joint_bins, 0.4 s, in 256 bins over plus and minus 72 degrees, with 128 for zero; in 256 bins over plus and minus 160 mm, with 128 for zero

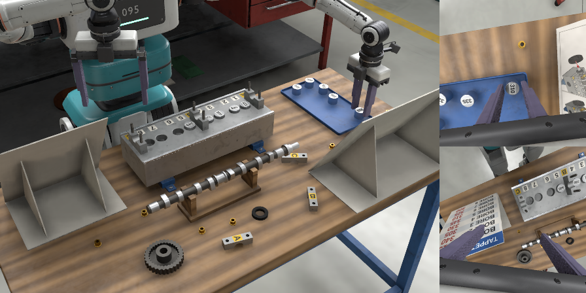R joints 121 41 -93 112 -62 98 -78, 372 -154 294, 0 0 -100, 50 87 0, 128. L joints 84 70 -99 58 96 -77 -102, 456 608 36, 0 0 -100, 100 1 0, 40. Torso joints 373. Base. Camera 1396 -513 995, -66 42 -62, 54 84 0

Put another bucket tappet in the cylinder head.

128 128 128 128 128 128 128 255 128 128 128 129 128 128 128 0 128 128 128 128
